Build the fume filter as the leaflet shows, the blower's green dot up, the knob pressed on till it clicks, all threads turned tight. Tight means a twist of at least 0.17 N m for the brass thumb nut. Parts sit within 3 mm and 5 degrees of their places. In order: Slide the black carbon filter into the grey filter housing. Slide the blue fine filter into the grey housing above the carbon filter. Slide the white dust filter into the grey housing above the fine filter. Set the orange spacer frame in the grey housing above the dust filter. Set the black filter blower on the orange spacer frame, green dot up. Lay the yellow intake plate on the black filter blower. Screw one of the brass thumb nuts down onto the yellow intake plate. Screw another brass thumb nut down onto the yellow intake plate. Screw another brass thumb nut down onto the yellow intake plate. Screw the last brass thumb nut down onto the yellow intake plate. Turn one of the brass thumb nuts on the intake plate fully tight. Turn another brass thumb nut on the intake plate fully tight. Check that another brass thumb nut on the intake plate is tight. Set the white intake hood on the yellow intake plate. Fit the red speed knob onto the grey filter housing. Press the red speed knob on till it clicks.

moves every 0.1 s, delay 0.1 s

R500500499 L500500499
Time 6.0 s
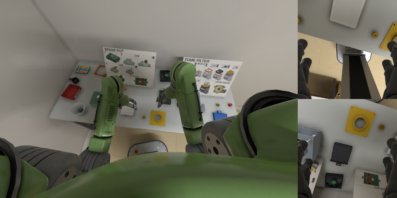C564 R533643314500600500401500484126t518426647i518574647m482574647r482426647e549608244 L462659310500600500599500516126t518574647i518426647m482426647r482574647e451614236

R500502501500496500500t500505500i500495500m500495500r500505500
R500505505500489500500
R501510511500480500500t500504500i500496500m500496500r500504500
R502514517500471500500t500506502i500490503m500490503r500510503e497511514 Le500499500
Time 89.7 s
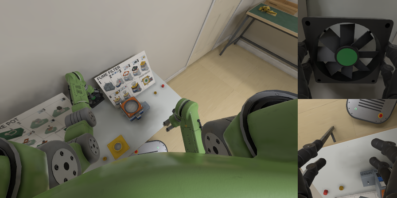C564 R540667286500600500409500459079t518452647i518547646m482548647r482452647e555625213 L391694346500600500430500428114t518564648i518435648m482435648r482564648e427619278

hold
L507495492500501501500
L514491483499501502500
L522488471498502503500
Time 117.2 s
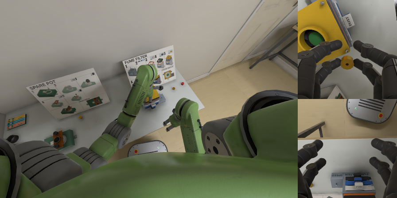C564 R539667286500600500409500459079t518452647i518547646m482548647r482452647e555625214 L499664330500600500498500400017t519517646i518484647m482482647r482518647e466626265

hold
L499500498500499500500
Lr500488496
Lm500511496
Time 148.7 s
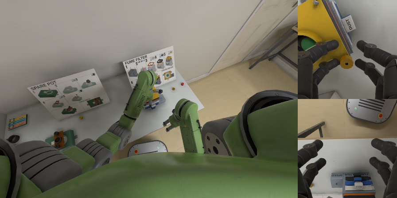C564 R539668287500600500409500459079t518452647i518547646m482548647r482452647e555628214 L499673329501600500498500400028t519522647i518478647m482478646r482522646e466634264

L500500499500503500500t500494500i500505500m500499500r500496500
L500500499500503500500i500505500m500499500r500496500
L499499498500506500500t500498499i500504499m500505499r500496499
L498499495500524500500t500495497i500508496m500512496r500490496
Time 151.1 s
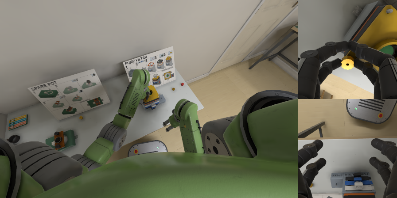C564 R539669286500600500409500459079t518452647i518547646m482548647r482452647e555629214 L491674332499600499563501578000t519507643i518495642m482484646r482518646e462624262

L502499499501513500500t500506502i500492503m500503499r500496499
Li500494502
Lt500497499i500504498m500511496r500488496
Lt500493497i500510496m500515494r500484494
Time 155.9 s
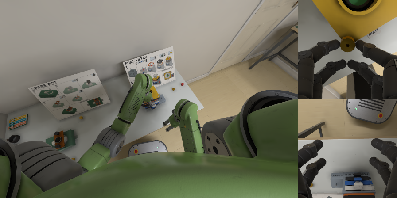C564 R539669287500600500409500459079t518452647i518547646m482548647r482452647e555629214 L494674325500600500600500490025t519521647i518479647m482491643r482509643e461622257

L508499501500445500500t500501500i500499500m500490503r500511503
L507500503500445500500m500492502r500508502
L506500504500445500500
L505499506500446500500m500497501r500503501
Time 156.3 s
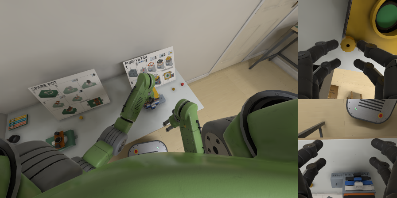C564 R539669287500600500409500459079t518452647i518547646m482548647r482452647e555629214 L498674326500600500576500565029t519523647i518477647m482480646r482520646e463624258

L504499506500449500500
L502499504501467500500
L500500500m500499500
hold
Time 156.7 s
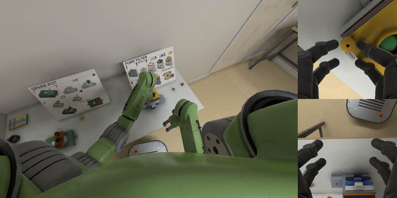C564 R539669286500600500409500459079t518452647i518547646m482548647r482452647e555629214 L499674328500600500528500596029t519523647i518478647m482478647r482522647e464626261

hold
L500499499500501500500t500496500i500504500m500503500r500497500
L500500499500502500500t500494500i500506500m500505500r500495500
L500500499500503500500t500494500i500506500m500505500r500495500
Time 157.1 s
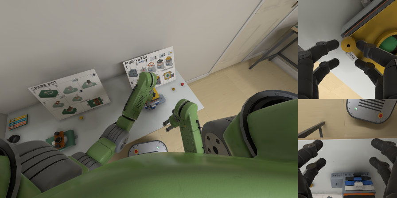C564 R539669287500600500409500459079t518452647i518547646m482548647r482452647e555629214 L499674328500600500529500596025t519521647i518479647m482479647r482521647e464626261

Lt500500499i500506500m500505500r500495500
L499500498500502500500i500501499m500505500r500495500
L499500497500506500500t500495499i500506498m500503499r500497499
L498499496500523500500t500488497i500512495m500509496r500491496
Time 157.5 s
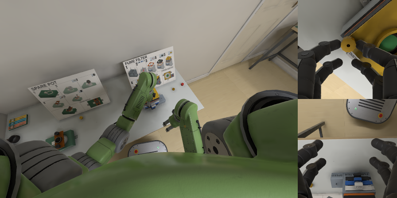C564 R539669287500600500409500459079t518452647i518547646m482548647r482452647e555629214 L499674328500600500532500595023t519521647i518482647m482485647r482515647e464626261

L496499494500540500500t499483495i500519493m500515493r500485493
L494500493500549500500t499483493i500522491m500515493r500485493
L493499493500551500500
L492499494500552500500m500508497
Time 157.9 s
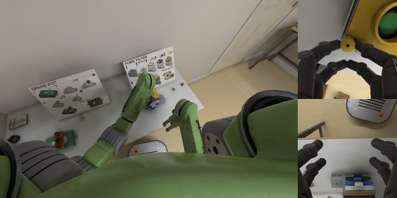C564 R539669286500600500409500459079t518452647i518547646m482548647r482452647e555629214 L498674326500600500572500569019t518518647i518483647m482494642r482506642e463625259

L491499496500552500500t500485494
L491499498500552500500
L491499499500552500500
L492499501500552500500
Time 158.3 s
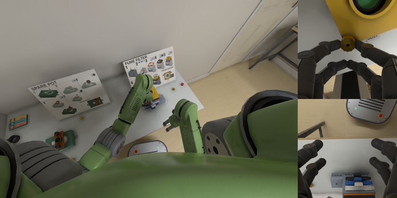C564 R539669287500600500409500459079t518452647i518547646m482548647r482452647e555629214 L494674325500600500600500492019t519517647i518483647m482494643r482506642e461623256

L493499502500549500500
L495500501500531500500
L498500500500512500500
hold
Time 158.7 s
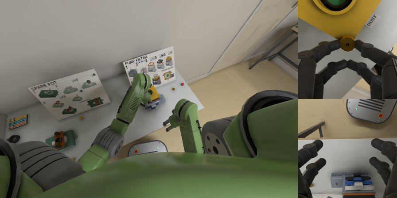C564 R539669286500600500409500459079t518452647i518547646m482548647r482452647e555629214 L492674326500600500581500441019t519517647i518483647m482494643r482506642e460620256

hold
L501499499500499500500t499489496i500516494m500506498r500494498
Re500501500 L502499499500494500500t500496499i500506498m500502499r500498499e501497500
L504499498500474500500t500501500i500499500m500499500r500501500
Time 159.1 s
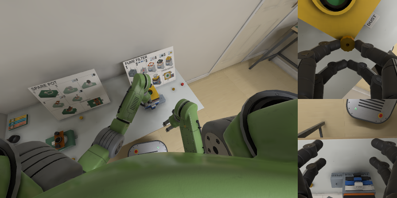C564 R539669287500600500409500459079t518452647i518547646m482548647r482452647e555629214 L492674326500600500582500442019t519517647i518482647m482494643r482506643e460620256

L507500497500454500500t500501500i500499500
L509500498500443500500t500502500i500499500m500498500r500502500
L509500499500440500500t500502500i500499500m500498500r500502500
L509499501500440500500t500505500i500495500m500492501r500508501
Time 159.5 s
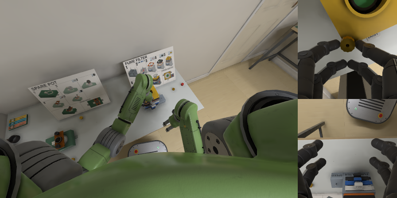C564 R539669287500600500409500459079t518452647i518547646m482548647r482452647e555629214 L495674325500600500600500504024t519520647i518480647m482492643r482508643e461622257

L508500503500440500500t500504499i500495499m500488502r500511502
L506500505500440500500t500502500i500497500m500488503r500511503
L505499506500440500500i500499499m500492502r500508502
L503499507500440500500m500495502r500505502
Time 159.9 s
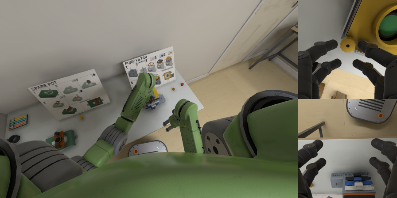C564 R539669287500600500409500459079t518452647i518547646m482548647r482452647e555629214 L498674327500600499561500579032t519524647i518476647m482480645r482519645e463624259

L502500507500444500500r500503501
L501500504500464500500
L500499501m500499500
Lr500501500
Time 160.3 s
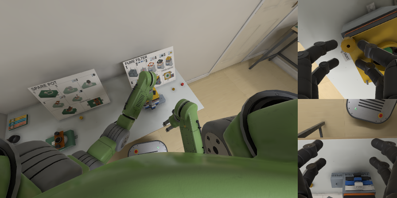C564 R539669286500600500409500459079t518452647i518547646m482548647r482452647e555629214 L499674329500600499502501600032t519524647i518476646m482477647r482523647e465626262

hold
L499500499501500500500t499496500i500502501m500503500r500497500
L500500499501499500500t499494500i500507501m500505500r500491500
L500500499500498500500t500494499i500511500m500505500r500495500
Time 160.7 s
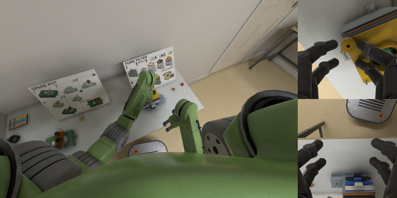C564 R539669287500600500409500459079t518452647i518547646m482548647r482452647e555629214 L499674329500600500501500600029t518522647i518477647m482478647r482522647e465626262

Lt500498500i500506500m500505500r500495500
L500499499500500500500t500499499m500505500r500496500
L500499499t500498499i500503499m500501500r500499500
L500500499500501500500t500483493i500524489m500520490r500480490
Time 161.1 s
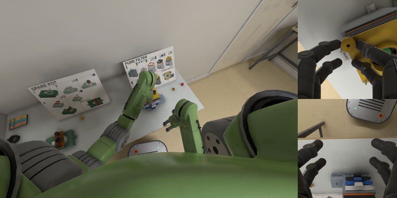C564 R539669286500600500409500459079t518452647i518547646m482548647r482452647e555629214 L500674329500600500500500600022t518520647i518482647m482484647r482515647e465626262

Lt500469484i500541474m500537476r500463476
L499499499500504500500t500461476i500551460m500544465r500457465
L499499496500518500500i500550461m500536471r500464471
L498499494500533500500m500536472
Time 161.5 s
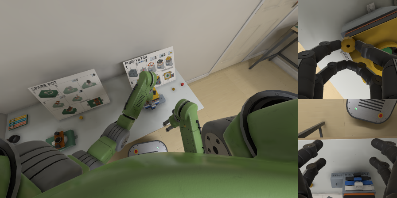C564 R539669286500600500409500459079t518452647i518547646m482548647r482452647e555629214 L499674329500600499505501600017t519517646i518484646m482495641r482504641e465626262

L497498492501541500500r500464472
L496498492501543500500
L496499493500543500500
L495499494500542500500
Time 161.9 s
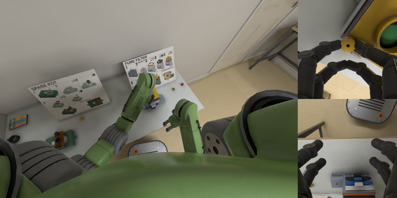C564 R539669286500600500409500459079t518452647i518547646m482548647r482452647e555629214 L498674327500600500559500581017t519517646i518484646m482495641r482504641e463625259

L494498495500540500500
L494498496500538500500
L494499497500537500500
L494498497500535500500
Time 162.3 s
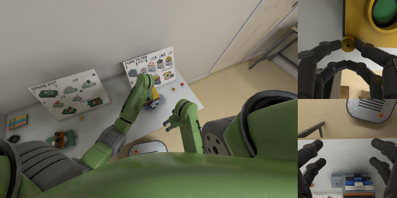C564 R539669286500600500409500459079t518452647i518547646m482548647r482452647e555629214 L496674325500600499593500537017t520517646i518484646m482495641r482504641e462624257

L496498498501523500500
hold
hold
hold
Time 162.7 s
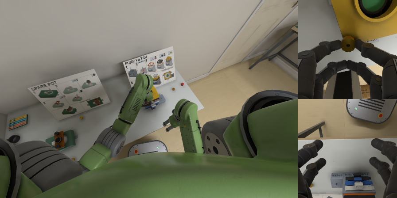C564 R539669286500600500409500459079t518452647i518547646m482548647r482452647e555629214 L495674325500600500599500512017t521517646i518484646m482495641r482504641e461623256

L500499499500502500500
Lt498480491i501530485m500520488r500480488
Lt501500500i500500501m500501500r500499500
L500499495500500500500t501501500i500499500m500499500r500501500
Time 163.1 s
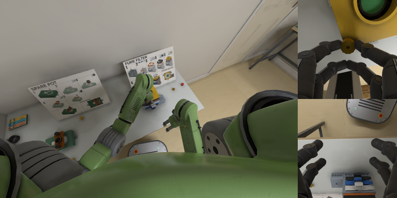C564 R539669286500600500409500459079t518452647i518547646m482548647r482452647e555629214 L495674325500600500599500511017t520517646i518484646m482495641r482504642e462623256

L500499496500499500500t501502500i500499500
Lt500501499i500499499m500499499r500501499
Lt500502500i500499500m500499500r500501500
Lt499508500i500492499m500488502r500513502
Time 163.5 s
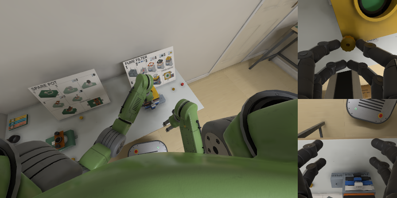C564 R539669287500600500409500459079t518452647i518547646m482548647r482452647e555629214 L495674325500600500599500511024t521520646i518481647m482492642r482507642e461623257

Lt498508501i500492500m500485504r500516504
L500495499t498504501i500494500m500486504r500515504
L500486499t499500500i500498500m500491502r500509502
L495480498500498500500m500495501r500505501
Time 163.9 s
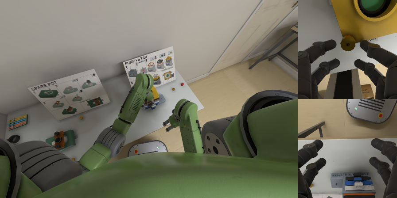C564 R539669286500600500409500459079t518452647i518547646m482548647r482452647e555629214 L495673325500600500599500512038t519528647i518474647m482478646r482522646e461622256

L488481497500494500500
L475487496500489500500
L461496495500483500500
L451504494500478500500r500501500
